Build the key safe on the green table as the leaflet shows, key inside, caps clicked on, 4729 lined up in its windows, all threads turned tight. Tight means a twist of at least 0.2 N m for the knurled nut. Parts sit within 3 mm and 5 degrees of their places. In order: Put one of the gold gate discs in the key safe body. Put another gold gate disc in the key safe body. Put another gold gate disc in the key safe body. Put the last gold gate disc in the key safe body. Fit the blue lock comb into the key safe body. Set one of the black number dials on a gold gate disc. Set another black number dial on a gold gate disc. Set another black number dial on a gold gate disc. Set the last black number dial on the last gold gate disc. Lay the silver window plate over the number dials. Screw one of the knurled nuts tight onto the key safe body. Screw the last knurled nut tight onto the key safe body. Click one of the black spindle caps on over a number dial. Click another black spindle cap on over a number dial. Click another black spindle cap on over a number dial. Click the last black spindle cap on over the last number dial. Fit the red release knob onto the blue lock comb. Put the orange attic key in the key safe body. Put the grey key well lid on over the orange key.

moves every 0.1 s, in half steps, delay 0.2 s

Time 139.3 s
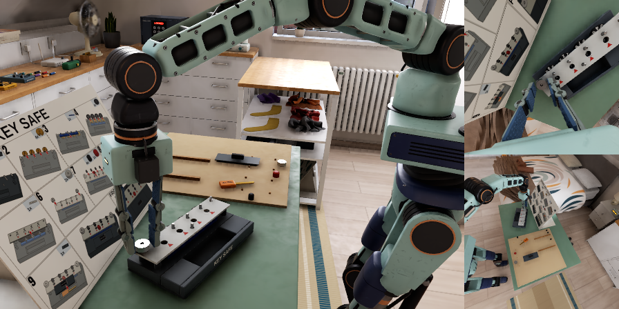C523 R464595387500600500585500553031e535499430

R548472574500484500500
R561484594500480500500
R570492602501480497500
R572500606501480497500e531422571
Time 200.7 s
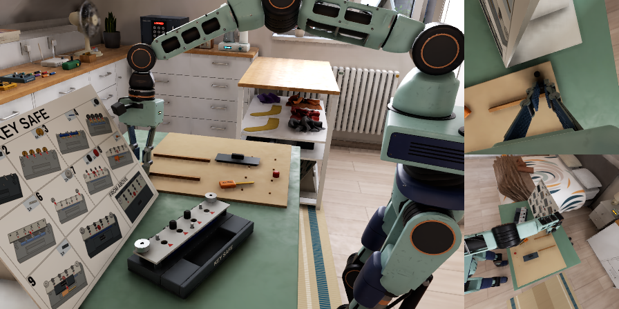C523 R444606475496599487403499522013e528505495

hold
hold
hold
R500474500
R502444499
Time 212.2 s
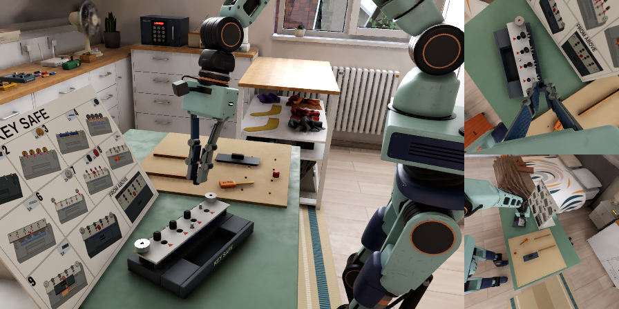C523 R485584429486597479414499552013e549459483

R502500496
hold
hold
R500520500
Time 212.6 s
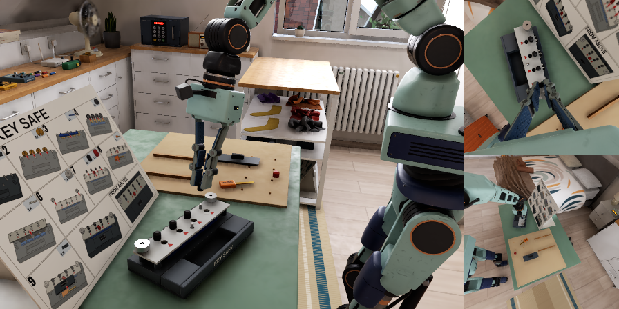C523 R487584424486597478415500553013e549458480

R502538499
R501538497
R500526500
R500520500
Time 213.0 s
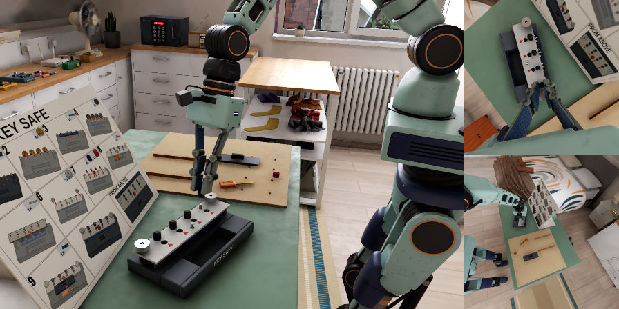C523 R487589424486597478415500553013e547460479

R500516500
hold
hold
hold
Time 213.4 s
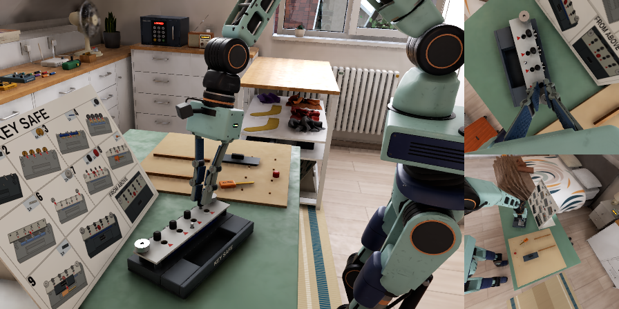C523 R487593424486597478415500553013e545463478

R500508500
R500514500
R500518500
R500518500
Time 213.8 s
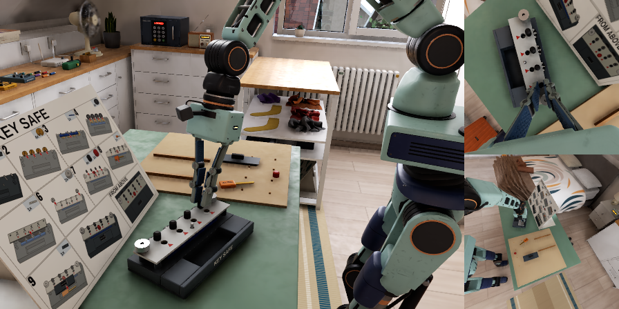C523 R487595424486597478415500553013e544463478

R501518502
hold
hold
R500506500
R500496500
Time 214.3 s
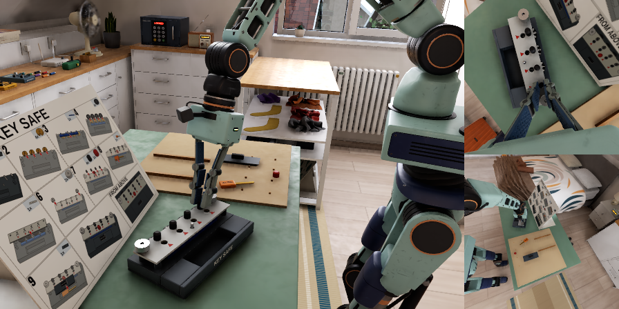C523 R487595424485596478415499553013e544464478

R501494502
R501492502
hold
hold
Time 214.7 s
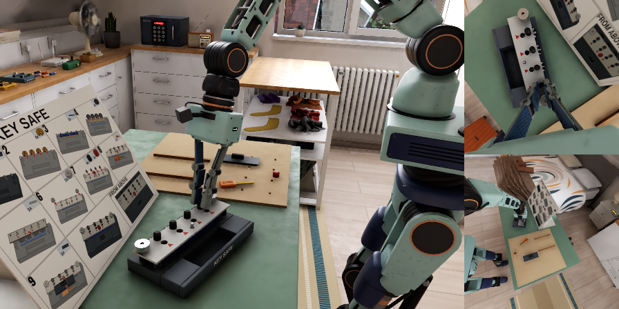C523 R487595424486597478415500553013e544464478

R501492502500500500510
R501492502500500500508
hold
hold
R499502498
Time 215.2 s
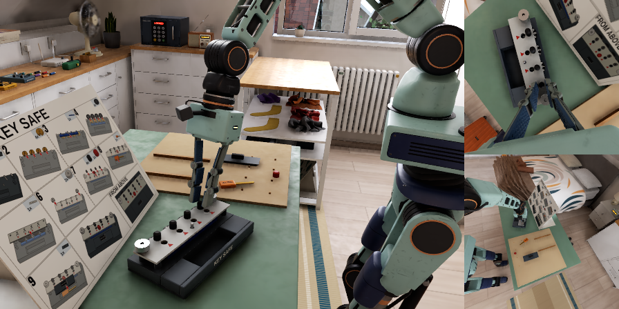C523 R487594424486597478415500553022e544463478

hold
hold
hold
R506474508500502500500
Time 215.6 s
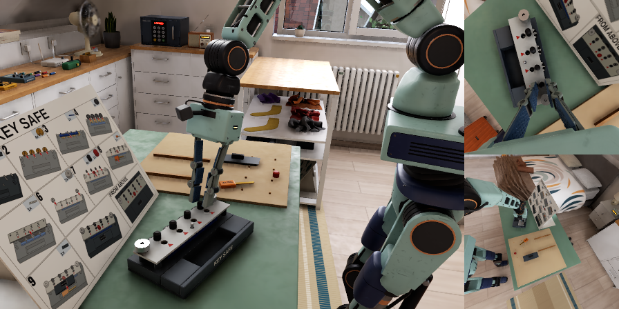C523 R487594424486597478415500553021e544463478

R516450520502504499500
R542454554504512495500
R567476585507522488503
R578492604508528487500
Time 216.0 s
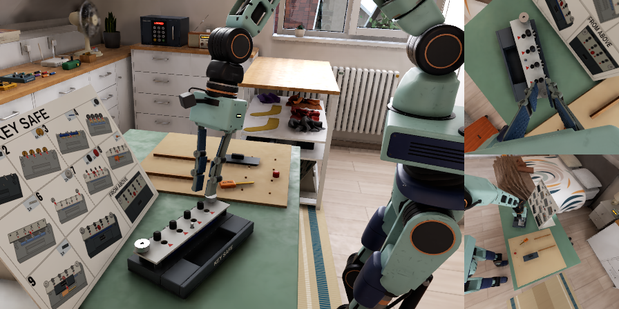C523 R490587427486597479417500555021e548459479

R582498606508528487504
R583502608508528487500
R583502608509528489500
R583502608511528488500e550472519
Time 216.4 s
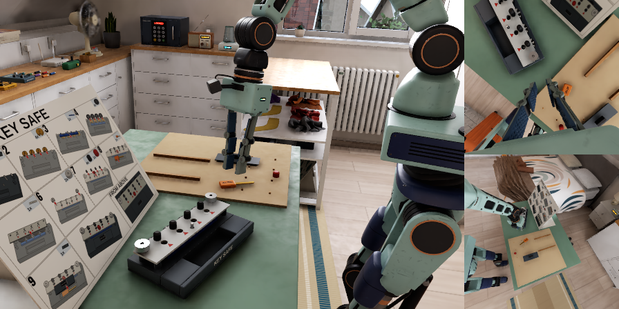C523 R506585449491599487429503571025e560449484

R583502608511528488503
R579514606512528489500
R573528596512526492500
R547544562508516494500
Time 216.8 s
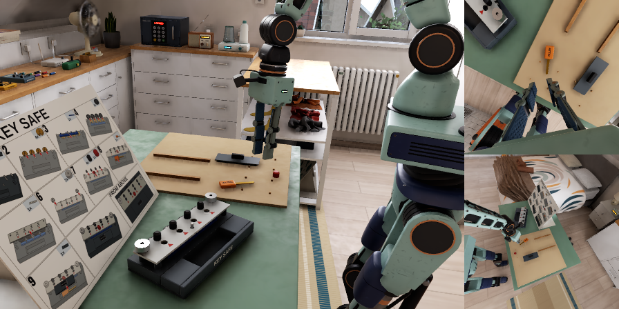C523 R522586470496600494444502583029e572443489

R524556532
R508546512
R502528503502500499500
R500512500
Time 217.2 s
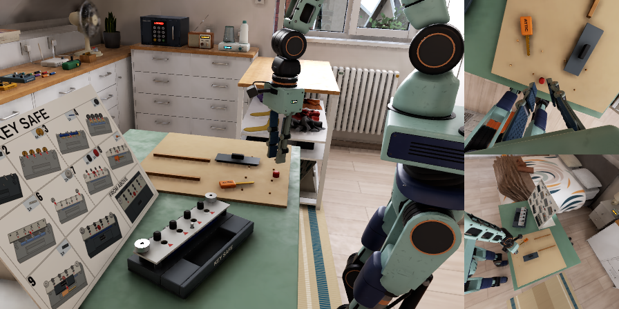C523 R533596484499600500455500589028e570445491

hold
hold
hold
R503516501
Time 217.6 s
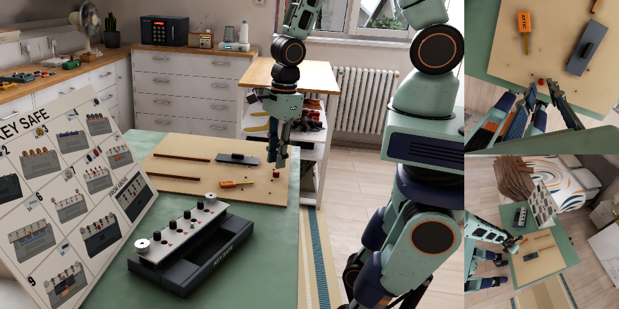C523 R533598484500600500455500589028e566447490

R504530499
R504532499
R503526501
R501518502
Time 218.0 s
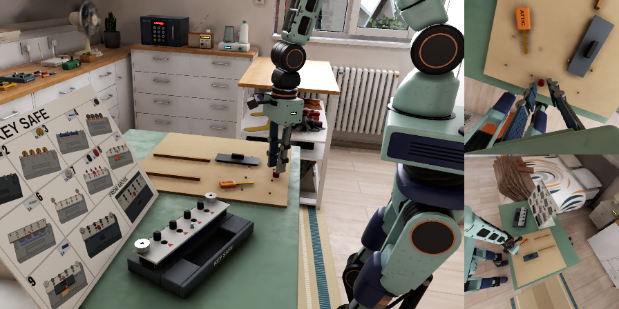C523 R533602484500600500455500589028e563449490

R500512500
hold
R500502500
hold
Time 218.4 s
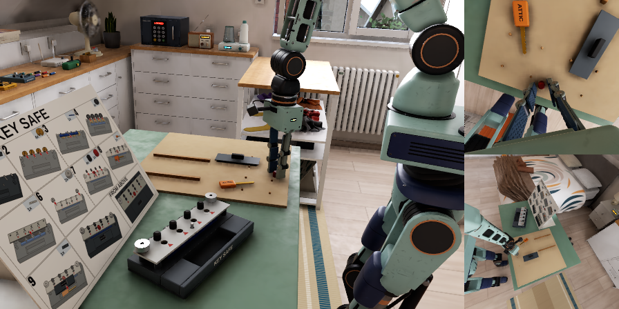C523 R534606484500600500455500589028e559451489

hold
R500500500500500500480
hold
hold
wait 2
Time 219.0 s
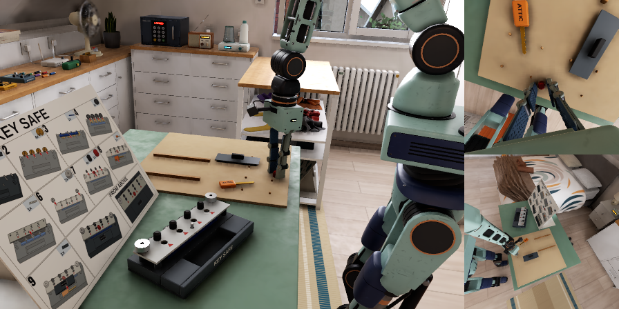C523 R534606485500600500455500589025e558452488

hold
hold
hold
R500472500
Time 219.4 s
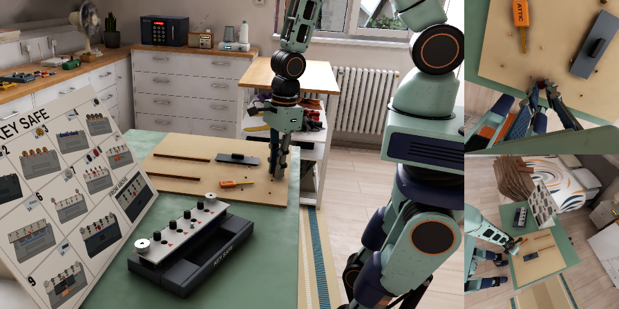C523 R534606485500600500455500589016e558452488

R499442498
R495416489
R485408474499498498500
R463428443499490498500
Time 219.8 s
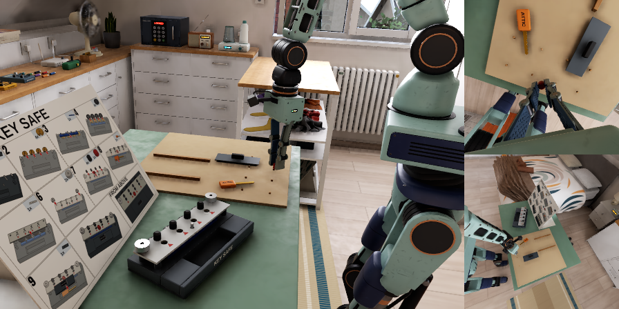C523 R533598484499600501455499589016e564447489

R446460413499482498500
R435486397499478498500
R431496392499478498500
R433500395498480501500
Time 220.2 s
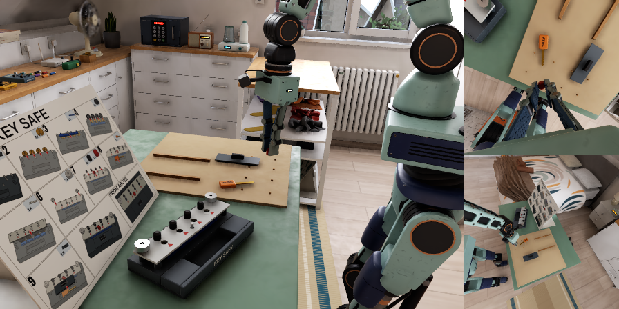C523 R525585470500600501447499585016e573441485

R434500395499480503500
R435500397499480503500
R433500395498480501500
R432500396498480501500
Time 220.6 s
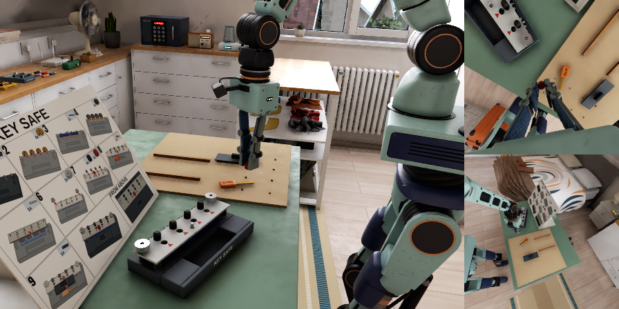C523 R510585448500600501434499575016e561447478

R433500398498480501500e447548461
R435500397499480503500e450552459
R436500399499480503500
R445502412499482503500
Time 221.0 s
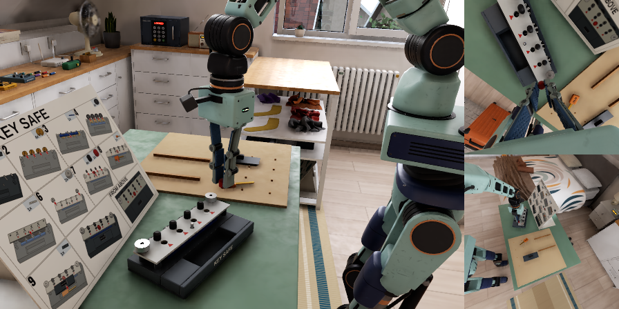C523 R496585425501600501424500565016e549457469

R454500429499486503500
R470500453498490501500
R483500471
R491500487498498501500
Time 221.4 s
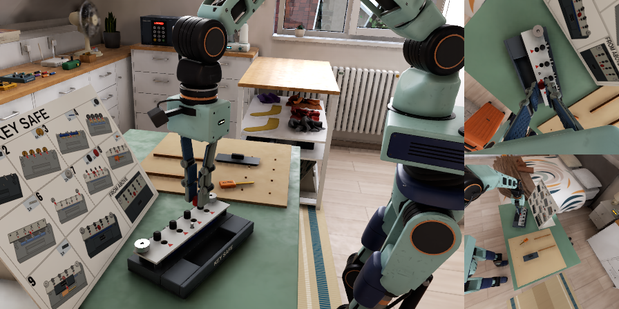C523 R485585408500600501416499555016e541468459

hold
hold
hold
R501520502
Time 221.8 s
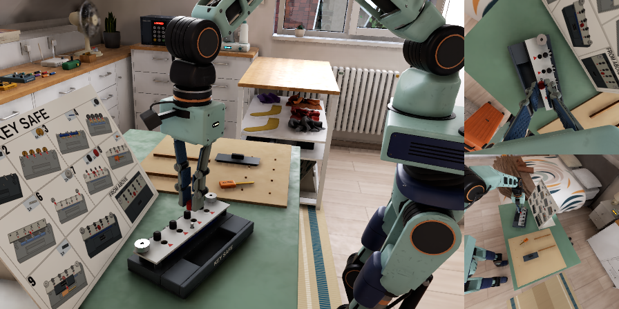C523 R483585405500600500416500553016e539471457

R502540503
R502542503
R503528501
R502520499
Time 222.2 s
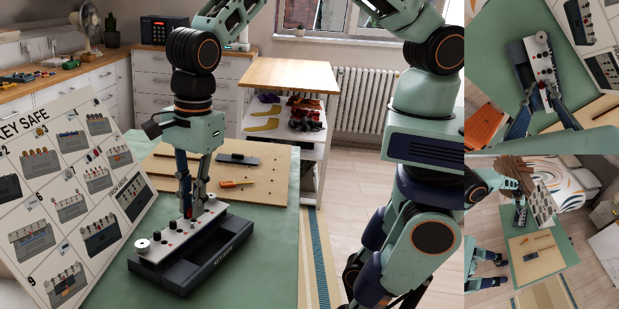C523 R484590405500600500416500554016e538473457

R499514498
R498508501
hold
hold
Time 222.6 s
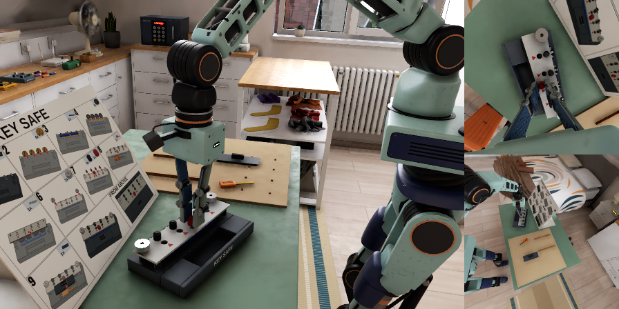C523 R484594405500600500416500554016e537475456

hold
R500502500
R500508500
R500514500
R500516500
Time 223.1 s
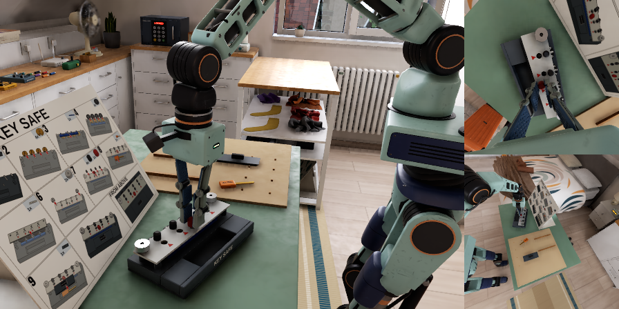C523 R484595405500600500416500554016e537475456

R499518498
R499520498
hold
R500518500
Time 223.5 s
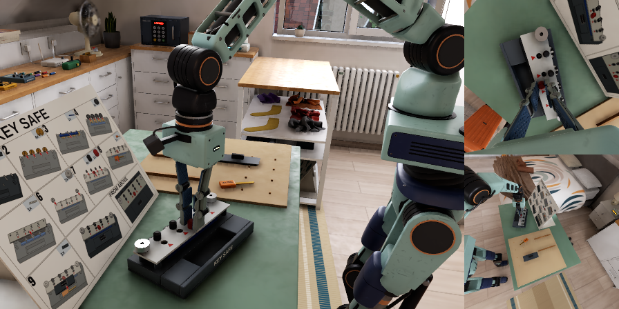C523 R484596405499600500416499554016e536476455

hold
R500516500
R500506500
R500494500
R500492500
hold
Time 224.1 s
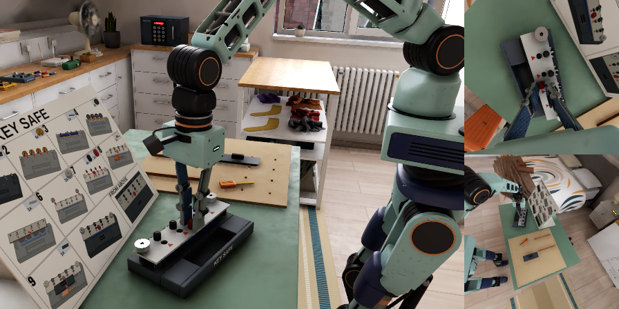C523 R484596405499600500416499554016e536476456

hold
R500500500
R500502500
R500504500
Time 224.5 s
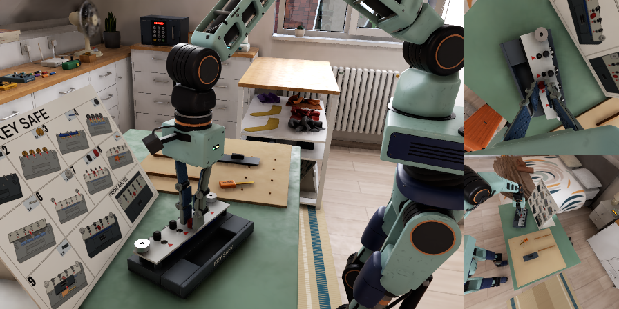C523 R484595405500600500416500554016e537476456

hold
hold
R500500500500500500510
R500500500500500500508
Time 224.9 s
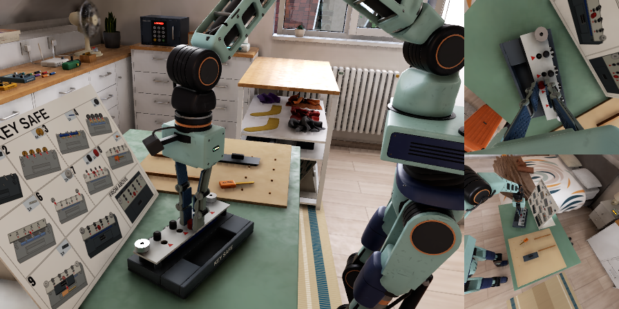C523 R484596405500600500416500554016e536476456

hold
hold
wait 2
R503474505
R508450516500502500500
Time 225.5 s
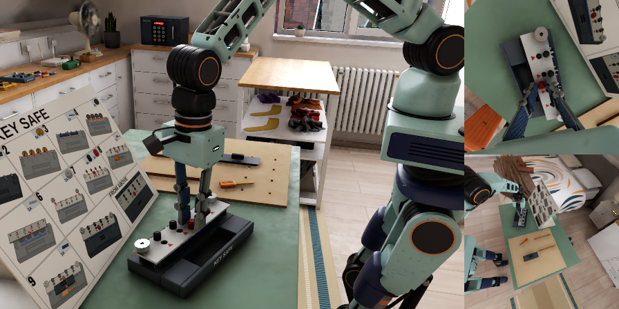C523 R484596405500600500416500554025e536476456

R524448554500518500500
R539468592500534500500
R547484615500542500500
R552494619499542498497
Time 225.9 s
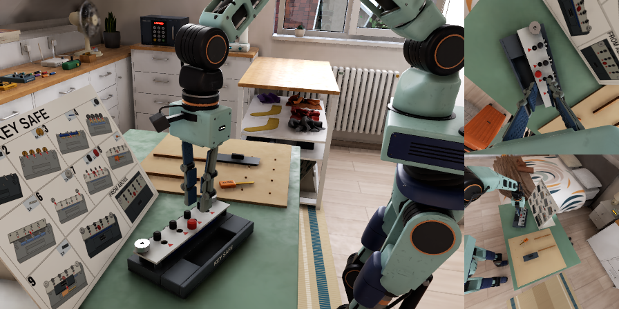C523 R486588410499600500418499558025e540469459

R554500618501540497500
R552500619501540497497e543460553
R552500619502542499500e544464550
R551502618502542499500e542470544
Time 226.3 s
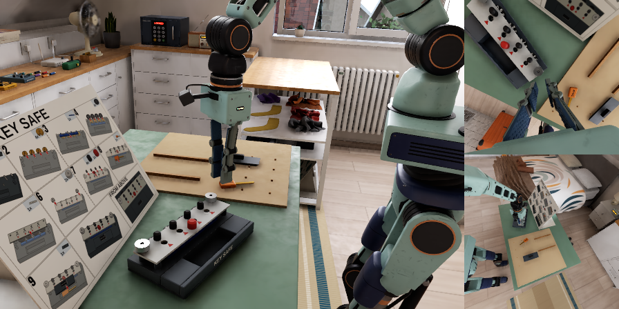C523 R498586439499600500443499582021e551456471

R548516610501540497500e529482536
R543534602501538497500
R528548566500522500500
R513552530
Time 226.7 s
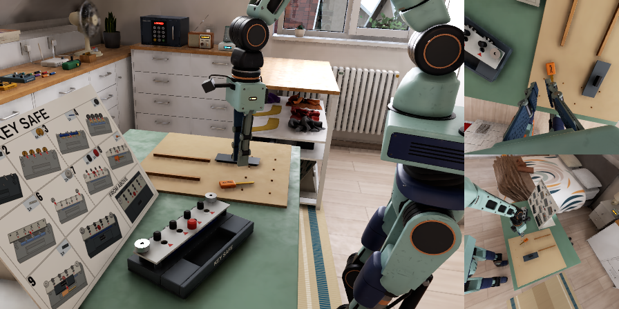C523 R509588463500600500471500596021e560449481

R504542509502500499500
R501526502
hold
R499502498
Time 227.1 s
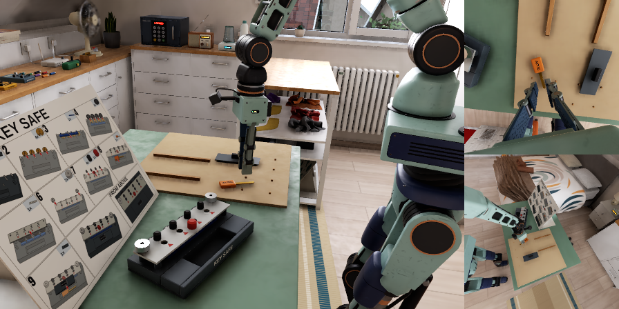C523 R511598470500600500477500597021e556452484

hold
R500500500
R501502502
R502518503
R502534503500498500500
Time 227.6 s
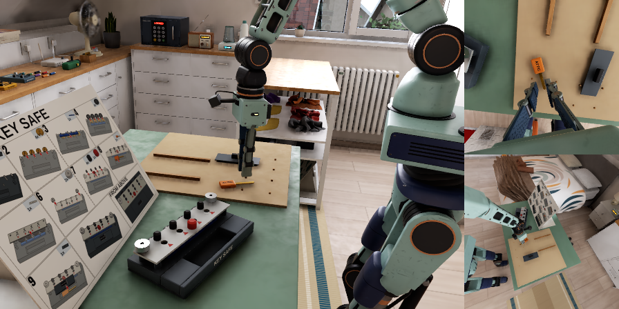C523 R511599470500600500477500597021e555453483

R501536502
R501530502
R503522501
R500512500
